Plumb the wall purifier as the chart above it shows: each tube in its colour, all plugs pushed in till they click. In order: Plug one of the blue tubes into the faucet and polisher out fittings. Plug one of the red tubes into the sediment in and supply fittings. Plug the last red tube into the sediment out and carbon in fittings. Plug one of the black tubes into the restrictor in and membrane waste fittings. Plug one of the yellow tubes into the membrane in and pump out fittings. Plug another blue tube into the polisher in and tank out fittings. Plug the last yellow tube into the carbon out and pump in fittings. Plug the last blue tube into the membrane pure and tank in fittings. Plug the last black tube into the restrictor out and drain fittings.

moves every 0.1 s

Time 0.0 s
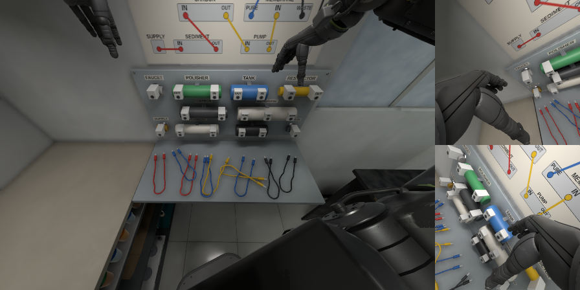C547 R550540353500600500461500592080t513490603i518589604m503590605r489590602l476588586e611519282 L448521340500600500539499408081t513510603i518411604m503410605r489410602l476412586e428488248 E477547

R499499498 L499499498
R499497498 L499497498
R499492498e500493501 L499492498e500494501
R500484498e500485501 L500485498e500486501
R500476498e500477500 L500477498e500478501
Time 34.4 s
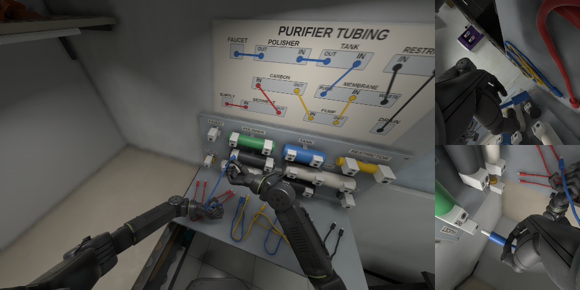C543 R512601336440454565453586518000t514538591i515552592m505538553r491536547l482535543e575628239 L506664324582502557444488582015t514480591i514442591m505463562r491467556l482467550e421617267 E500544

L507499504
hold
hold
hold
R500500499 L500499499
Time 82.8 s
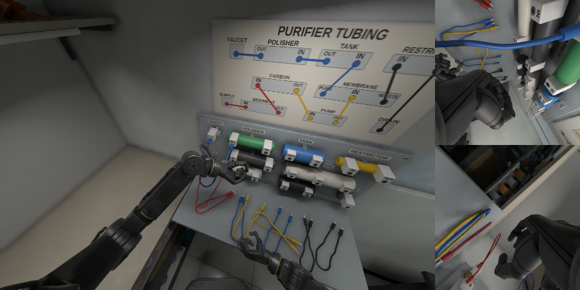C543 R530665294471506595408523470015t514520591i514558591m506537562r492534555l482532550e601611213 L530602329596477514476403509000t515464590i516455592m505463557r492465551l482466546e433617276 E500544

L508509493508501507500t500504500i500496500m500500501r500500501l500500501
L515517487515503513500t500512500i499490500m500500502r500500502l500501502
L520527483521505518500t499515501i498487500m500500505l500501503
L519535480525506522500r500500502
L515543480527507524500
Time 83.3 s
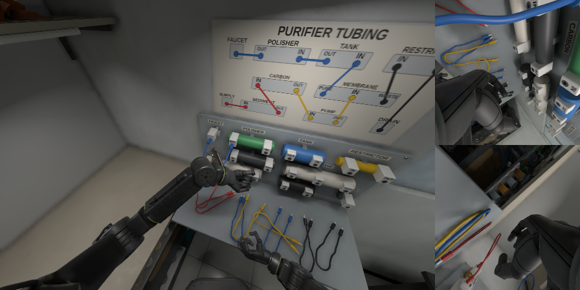C543 R530665294470506595408523470015t514520591i514558591m506537562r492534555l482532550e601611213 L536612324600496506497401486013t514479591i514442592m505464562r492466554l482467549e434616276 E500544

L509548481527507525500t500502500i500499500r500500502l500500501
L503553483526508525500
L498555486526508526500r500501501
L493558489525509526500e497501497
L488559493525509527500e496500498
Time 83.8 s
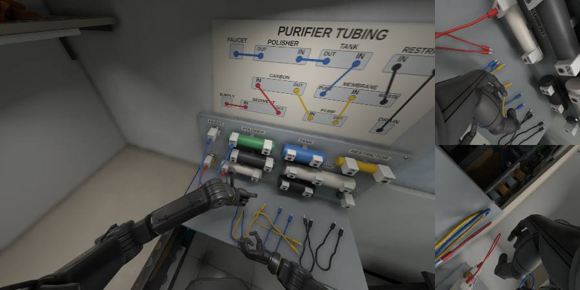C543 R530665294470506595408523470015t514520591i514558591m506537562r492534555l482532550e601611213 L537636318595531499526418450015t514480591i514441592m505464562r492466555l482467550e434618275 E500544

L483559498524509527500e496500499
L480559503524510527500e497500499
L477557509523510527500e499500500
L474555514523510528500e500498502
L471552521523510528500e502497505
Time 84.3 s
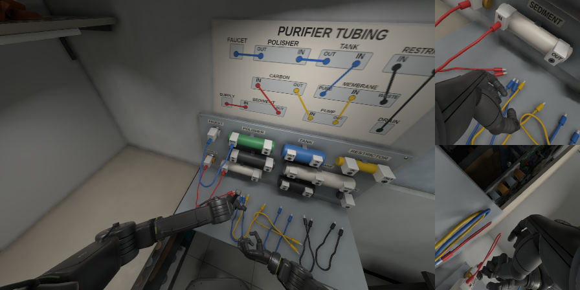C543 R530665294470506595408523470015t514520591i514558591m506537562r492534555l482532550e601611213 L527661321577564503542453422015t514480591i514441592m505464562r492466555l482467550e433617275 E500544

L469547528522511528500
L468542536521511528500
L469535540520510527500
L473526539517508524500
L478518532513506519500
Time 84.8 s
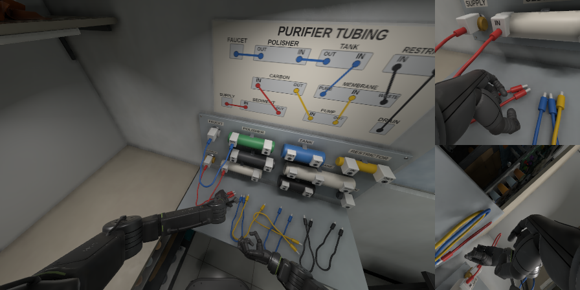C543 R530665294470506595408523470015t514520591i514558591m506537562r492534555l482532550e601611213 L515678336550586515539493408015t514480591i514441592m505463562r492466555l482467550e436615278 E500544

L486509520e507495509
hold
hold
hold
L499499500501500500500
hold
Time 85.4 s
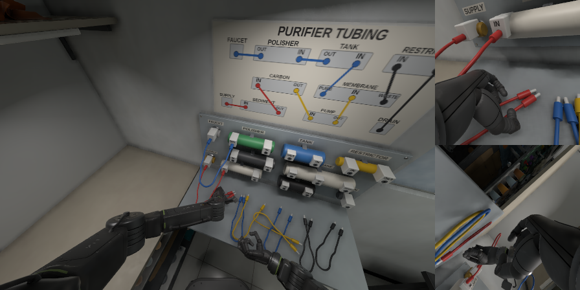C543 R530665294470506595408523470015t514520591i514558591m506537562r492534555l482532550e601611213 L512679340544588518538500407015t514480591i514441592m505463562r492466555l482467550e438614281 E500544

hold
L506504498498496504500
L512509497496493507500
L516513497496491508500
L515515497496492508500
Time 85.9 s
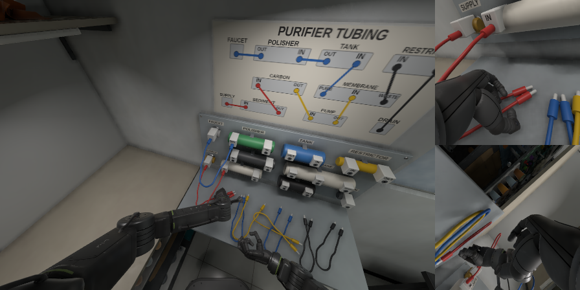C543 R530665294470506595408523470015t514520591i514558591m506537562r492534555l482532550e601611213 L515683340537591518544500410015t514480591i514441592m505463562r492466555l482467550e444615281 E500544

L511515498498494506500
L507514499
L503510500
hold
hold
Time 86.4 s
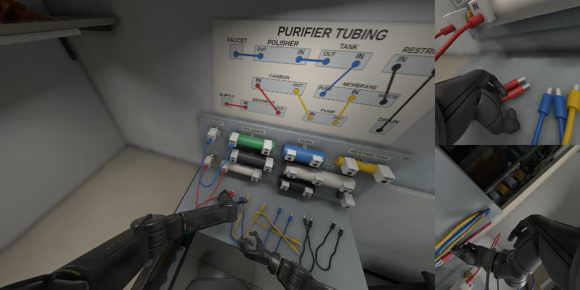C543 R529665294470506595408523470015t514520591i514558591m506537562r492534555l482532550e601611213 L518687340532593518548501412015t514480591i514441592m505463562r492466555l482467550e453616280 E500544

hold
hold
L499501499t501495500i500505500
L498501498
hold
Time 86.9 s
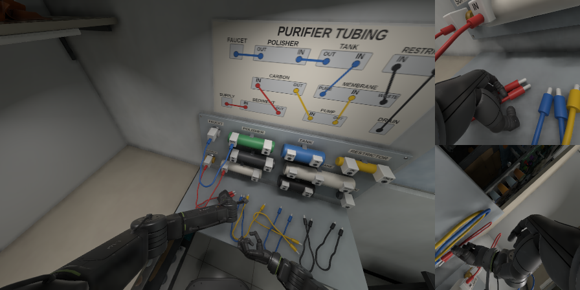C543 R530665294470506595408523470015t514520591i514558591m506537562r492534555l482532550e601611213 L518687340532593518548501412009t515476591i515444592m505464562r492466555l482467550e453616280 E500544

L499501498499500499500i500505500
Lt500499500
Lt500499500i501505500
Lt500498500i500500499
Lt500497500i500499500
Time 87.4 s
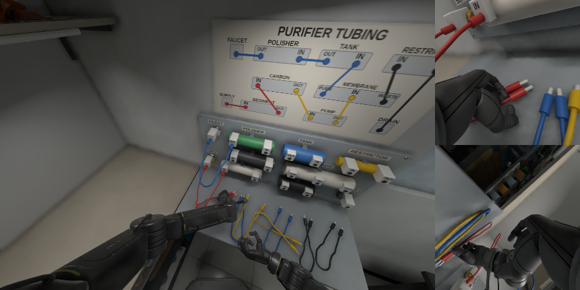C543 R530665294470506595408523470015t514520591i514558591m506537562r492534555l482532550e601611213 L517687340532593518548501412006t515473591i515447591m505464562r492466555l482467550e453616280 E500544

hold
L500499498t500497500
L501488498499500499500
L504475497498500498500t500497500e489495508
L512462492493498494500t500497500e488493510
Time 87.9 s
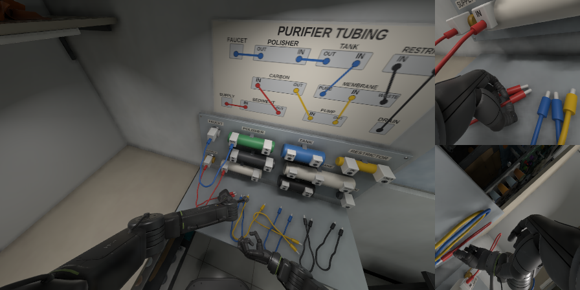C543 R529665294470506595408523470015t514520591i514558591m506537562r492534555l482532550e601611213 L518682339533593517548499412002t515469591i515446592m505464562r492466555l482467550e452615280 E500544

L519453485487495489500e490493509
L525447481482493485500t500498500e494494507
L526444479480492482500t500497500e497493508
L525441481478492481500e496486515
L523439482478491480500t500497500e493478524
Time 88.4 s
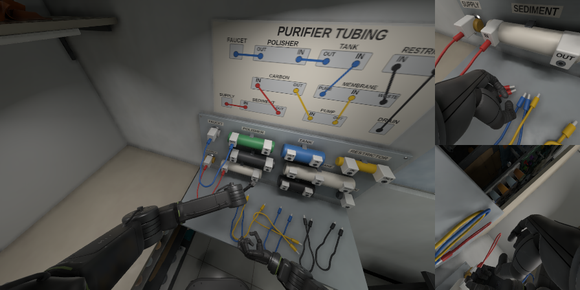C543 R529665294470506595408523470015t514520591i514558591m506537562r492534555l482532550e601611213 L529661332552585499553466422000t515466591i515446592m505464562r492466555l482467550e449612284 E500544

L519437485477491479500t500501499i500501499e490470530
L515436487476490479500t501494495i502509496m500500499r500500499l501500499e487466532
L510435489475489478500t500499500i500502500m499500500r499500500l501500500e483462531
L506434492475488478500t500498501i500504501m499500500e479460529
L500433494475487478500i499503502m500500501r500500501l500500501e475459525
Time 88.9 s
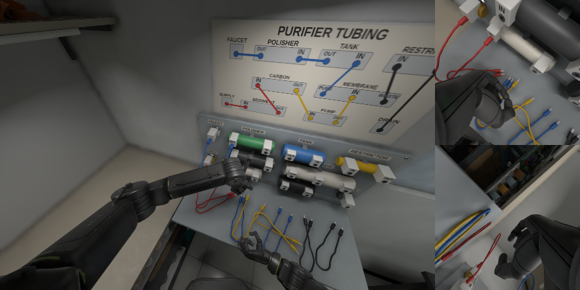C543 R529665294470506595408523470015t514520591i514558591m506537562r492534555l482532550e601611213 L535634327576563484548429448000t515463590i515450592m505464562r491467555l482467550e443599296 E500544

L495433497475487478500i500504501e471459521
L489434500475486478500i501505500e466460516
L485436503476486478500i501506499e466471508
L482444504478487480500t501489493i502511493m500500499r500500499l500500499e469483501
L483454504482490484500t501492495i501507495m500500497r500500497l501500498
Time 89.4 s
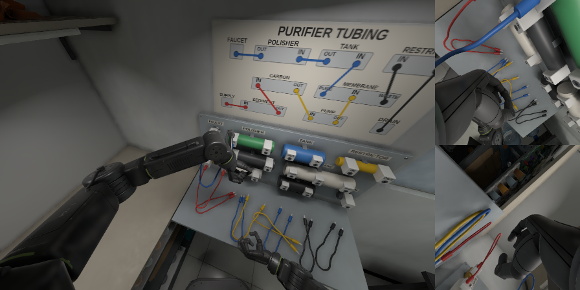C543 R530665294470506595408523470015t514520591i514558591m506537562r492534555l482532550e601611213 L532611327592536484533408480000t515463591i516455592m505464563r492467556l482467550e431586302 E500544

L488470502489493489500t500497498i500502498
L493484501494497494500m500500497r500500497l501500498
Li500502499m500500497l500500498
Lt500498499r500500498
Li500502499r500499499l500499499
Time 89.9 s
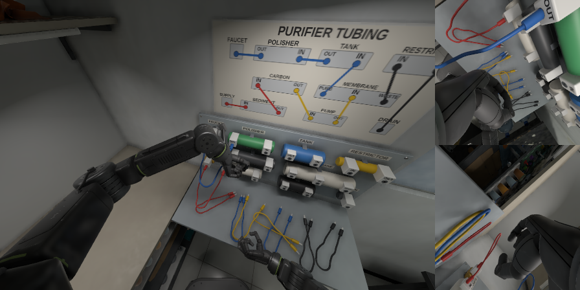C543 R530665294470506595408523470015t514520591i514558591m506537562r492534555l482532550e601611213 L529603328596525487524403491000t514463590i516454592m505464558r492467552l482467547e427585301 E500544

Lr500499499l500499499
R506498498503498497500e501498497 L504507499504502503500t500500499i500500499
R517495497509493492500e507492495 L512521499509505508500t500507501i500495500m500500502r500500502l500500501
R530492496515488487500e512487493 L518537499516508514500t500515501i499489500r500501503
R540490495520485483500e514484491 L520550498520510519500t500516502i499488500
R546489494523483481500e513483490 L517559499523512522500m500500504l500500501
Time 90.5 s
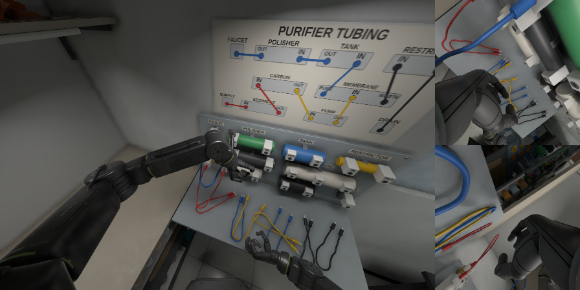C543 R536663293463499593413535466015t514520591i514558591m506537562r492534555l482532550e605607211 L533611328592536484533408480005t514472591i515447592m505464559r492467553l482466547e433585302 E500544

R548488493524481480500e515481493 L510564499525512523500t500505499m500500503r500500501l500500501
R549488493524481479500e518478498 L501566500525512522500r500500501l500500501
R548487494525481479500e521477502 L494566501525512522500t500500499l500500501
R548487495525481479500 L487566502524511522500i500501500r500499501l500500501
R548486496525481479500 L482565504524511522500l500501502
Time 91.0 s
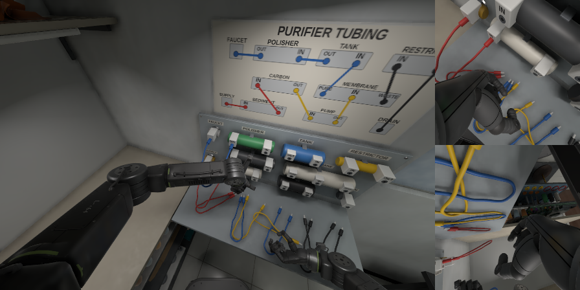C543 R554658290437484576438569463015t514520591i514558591m506537562r492534555l482532550e612598210 L535639329573567487551434445015t514480591i514441592m505464562r492467555l482467548e443588303 E500544

R548485495525481479500 L477563506524511521500e512513494
R548485495525481480500 L472561508523511521500e511513493
R547485495525481480500 L467558511523510521500e509514492
R547484496525481480500 L464556513523510520500e508516490
R544485496523482481500 L464550514521509519500
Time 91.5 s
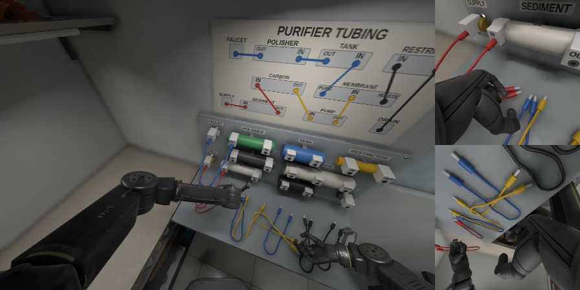C543 R576652287413485547474595482015t514520591i514558591m506537562r492534555l482532550e618588211 L522667333547588505554476419014t514480591i514442592m505464562r492466555l482467550e446594300 E500544

R538487496520485483500 L466541514518508516500e502520487
R527490497515489488500 L474529510513505511500e499520487
R515494498509494493500 L484516506508503507500
L492506502504501503500
hold
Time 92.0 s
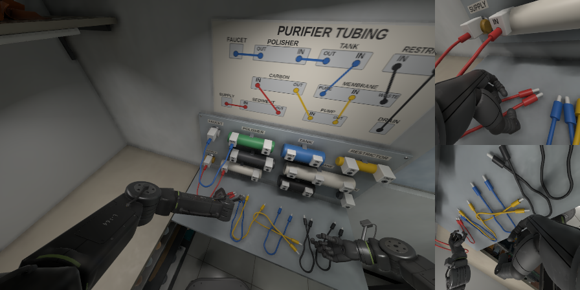C543 R586649286405492531492600499015t514520591i514558591m506537562r492534555l482532550e621584211 L513679338533592518549500413014t514480591i514442592m505464562r492466555l482467550e447600296 E500544

hold
R499499499
L500501499
L505506500499500501500
L512511501499500502500
L514515501499501502500
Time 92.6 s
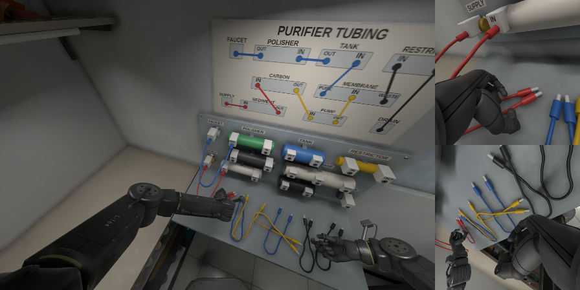C543 R587649286405492531492600499015t514520591i514558591m506537562r492534555l482532550e621584211 L514680338533593518549500413014t514480591i514442592m505464562r492466555l482467550e449601295 E500544

L511515501499501502500
L507514501
L503512501
L501509500
hold
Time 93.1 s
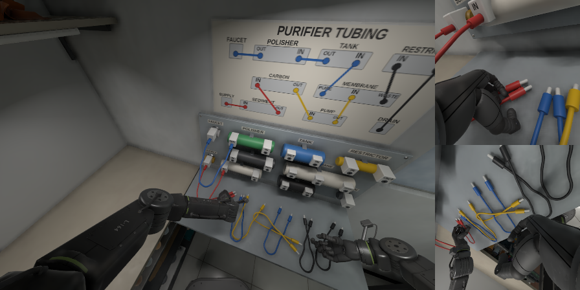C543 R586649286405492531492600499015t514520591i514558591m506537562r492534555l482532550e621584211 L517686339531594517548500413014t514480591i514442592m505464562r492466555l482467550e455604292 E500544

hold
hold
hold
L499501498t500495500i500505500
L498501498
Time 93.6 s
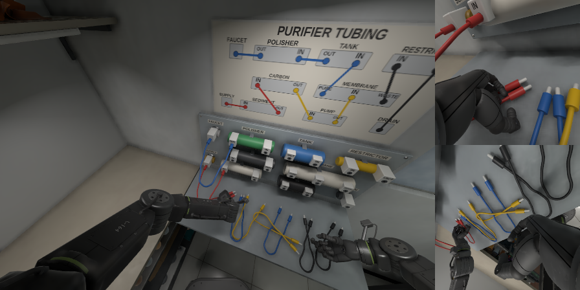C543 R586649286405492531492600499015t514520591i514558591m506537562r492534555l482532550e621584211 L518687339531594517548500413012t514478591i514443592m505464562r492466555l482467550e456604292 E500544

hold
Li500505500
hold
Lt500498500i500505500
Li501505500
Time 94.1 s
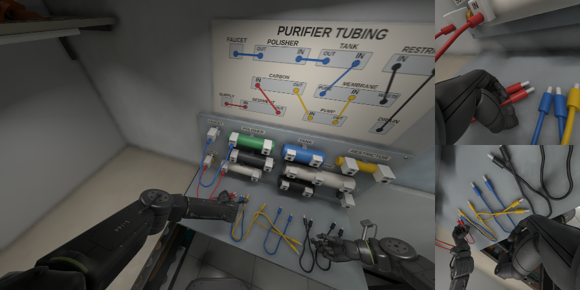C543 R586649286405492531492600499015t514520591i514558591m506537562r492534555l482532550e621584211 L517687339531594517548500412006t514474591i515447592m505464562r492466555l482467550e456604292 E500544

Lt500497500i500501500
Li500499500
L500500498t501497500
L501489498499499500500t501497500
R497500500499500501500 L503475497497498498500t500497500e492487511
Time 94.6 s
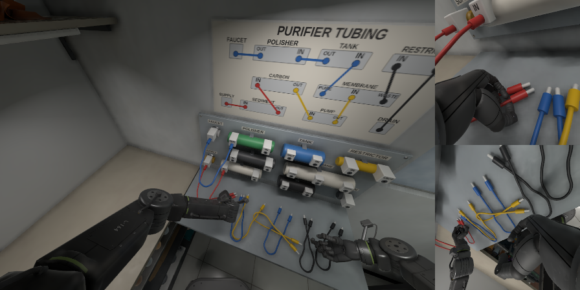C543 R586649286405492531492600499015t514520591i514558591m506537562r492534555l482532550e621584211 L517686339531594517549500413002t515470591i515447591m505464562r492466555l482467550e455604292 E500544

R488503500494504505500 L510461492490495494500t500497500e487481516
R476506501488509510500 L516451486483492489500t500497500e485478517
R464510501483514515500 L520446481477490485500t500497500e484480515
R456512502479517518500 L521442480475489483500t500497500e484481513
R452513502477518519500 L520440480474489481500t500497500e484483511
